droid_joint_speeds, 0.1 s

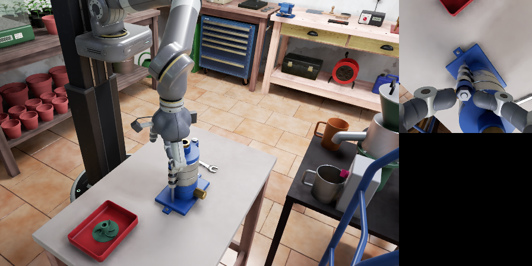R joints 6 69 -62 74 36 85 131, 584 -417 181, 0 0 -100, -71 71 0, 20, tips 0 -24 158, 30 113 166, 0 20 160, -30 112 166. Torso joints 881. Camera 889 -948 713, -32 75 -58, 90 42 5

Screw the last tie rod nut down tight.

[0.16, -0.24, 0.43, 0.00, -0.33, -0.30, -1.63, 0.87, 0.000, 0.012, -0.001, 0.000, 0.018, -0.011, 0.000, 0.000, 0.000, 0.000, 0.017, -0.020, -0.001]
